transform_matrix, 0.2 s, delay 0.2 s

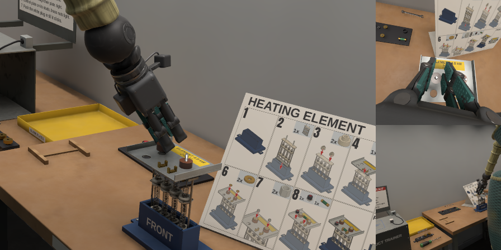R 728 -282 218, 56 -1 -83, -2 -100 0, 23. Camera 169 -1254 646, 49 80 -34, 86 -50 9
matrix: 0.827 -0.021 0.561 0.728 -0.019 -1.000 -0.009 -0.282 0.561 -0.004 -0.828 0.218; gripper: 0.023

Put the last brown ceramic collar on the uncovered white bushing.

matrix: 0.827 -0.021 0.561 0.727 -0.019 -1.000 -0.009 -0.282 0.561 -0.003 -0.828 0.208; gripper: 0.017
